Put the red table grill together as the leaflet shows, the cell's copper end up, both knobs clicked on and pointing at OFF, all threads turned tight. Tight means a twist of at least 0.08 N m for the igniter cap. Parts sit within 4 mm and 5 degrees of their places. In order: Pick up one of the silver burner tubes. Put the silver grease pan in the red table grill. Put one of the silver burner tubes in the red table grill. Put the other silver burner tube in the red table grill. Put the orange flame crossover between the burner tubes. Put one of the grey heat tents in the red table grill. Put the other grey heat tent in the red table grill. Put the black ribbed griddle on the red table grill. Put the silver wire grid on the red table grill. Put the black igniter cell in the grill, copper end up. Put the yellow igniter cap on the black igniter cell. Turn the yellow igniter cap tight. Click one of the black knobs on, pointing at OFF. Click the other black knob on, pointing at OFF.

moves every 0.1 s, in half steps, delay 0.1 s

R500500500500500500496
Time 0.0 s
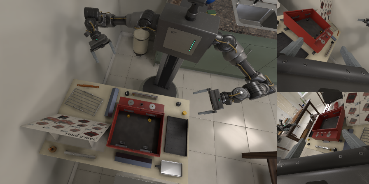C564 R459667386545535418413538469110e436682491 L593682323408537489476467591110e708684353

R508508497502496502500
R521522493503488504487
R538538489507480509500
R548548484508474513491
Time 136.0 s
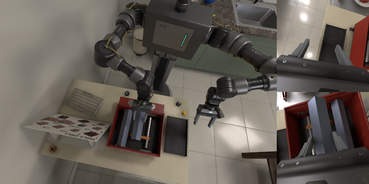C564 R518709297490581443401500517055e475631358 L607702296492582443401500515076e665614327

R563554445
R538554468
R516542486
R500524496
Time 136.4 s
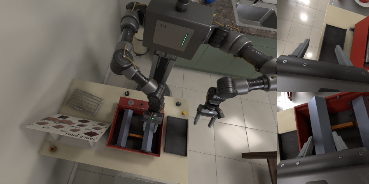C564 R530719287490581442401500517055e487639356 L607702295491582443401500515076e665614326

R498510502
hold
hold
hold
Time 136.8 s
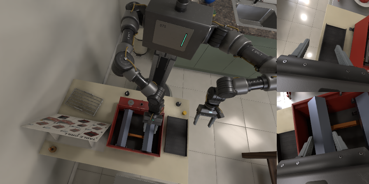C564 R529721287490581442401500517055e487640356 L607702296491582443401500515076e665614326

R498502500
R498506502
R498510502
R500512502
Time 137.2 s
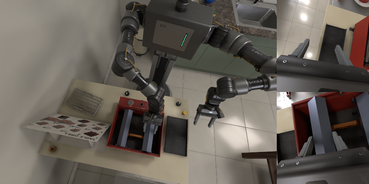C564 R529722287490581442401500517055e487641356 L607702296491582443401500515076e665614326

R500512502
R500512502
R500510500
R500510500
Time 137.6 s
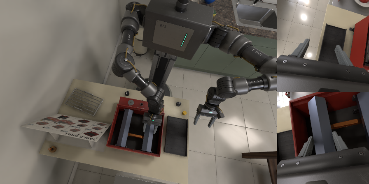C564 R529725288490581442401500517055e487642356 L607702296491582443401500515076e665614326

R500510500
R500512502
R500512502
R500512502
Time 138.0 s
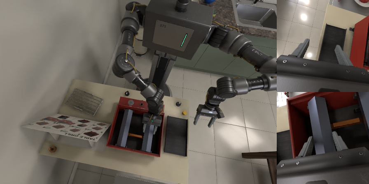C564 R529727287490581442401500517055e488644356 L607702296491582443401500515076e665614326

R500512502
R500512500
R500508500
hold
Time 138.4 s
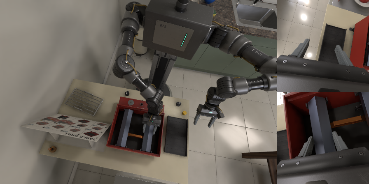C564 R529730287490581442401500517055e488646356 L607702296491582443401500515076e665614326

hold
R500502502500500500520
hold
hold
hold
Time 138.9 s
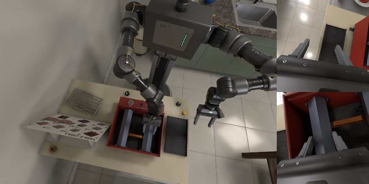C564 R529730288490581442401500517070e488646356 L607702296491582443401500515076e665614326

hold
hold
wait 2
R500480500
R500460500
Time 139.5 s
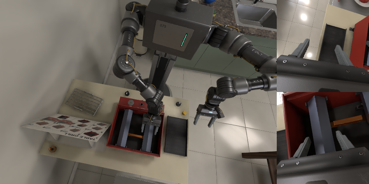C564 R529730288490581442401500517075e488645356 L607702296491582443401500515076e665614326

R494444503500504500500
R483444508500508500500
R460458517502516500500
R436476528502526500497e471480504
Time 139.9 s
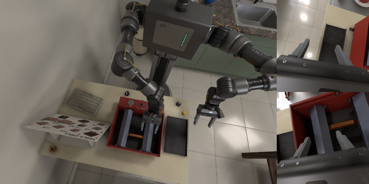C564 R526719289487581443402500522075e485639356 L607702296491582443401500515076e665614326

R408484541502538500500e463482507
R389482549502546498497e459460507
R378480555504552499500e467432510
R372480561504554499500e472420511
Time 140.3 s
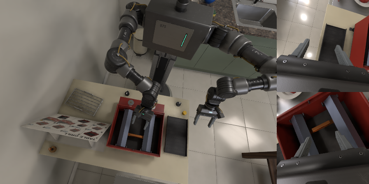C564 R506716298473582450413501548071e477631357 L607702295491582443401500515076e665614326

R369482562504556499500e470428514
R367486564504556499496e459442519
R365492564504556499500e459456519
R367500564504556499500e447472524 L498502500500500500491
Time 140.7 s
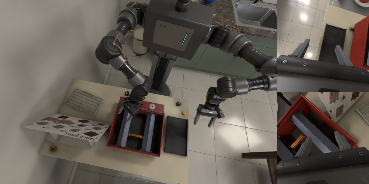C564 R481713311458583464436501577067e469619361 L607702296491582443401500515076e665614326

R369506564504556499500e438494525 L496516500
R371512565502556498497e432508528 L494530501498500500475e495532489
R371520565502556498500e430514530 L492542501498502500500e492542487
R375528565502554496500 L490548501498502500475
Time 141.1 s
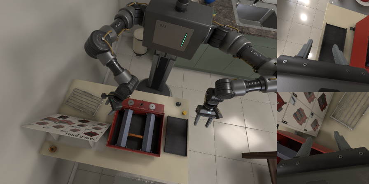C564 R455715323449585483469501595064e456619367 L606707296491582443401500515051e664619325

R377532563502554496500 L490552499498502500500
R377536563500554498500 L490558501498502500489
R381536562500552498500 L488556501496502501500
R388536561500550498500 L490552501
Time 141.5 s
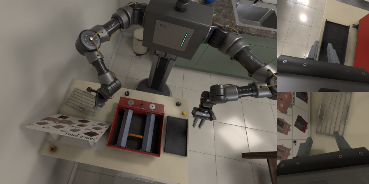C564 R431722336449586503506500600064e443626374 L604718295491581442401500516026e662628322

R401530552500544498500e458524531 L492544501
R416524544500538498500 L494536501498502500500
R440514531498528498500 L496522500
R461508523500518500500
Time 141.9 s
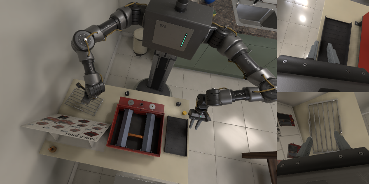C564 R414727345453587516532500595064e435630380 L602726295490580441401501517026e661635322

R482504512500508500500
hold
R500500500
hold
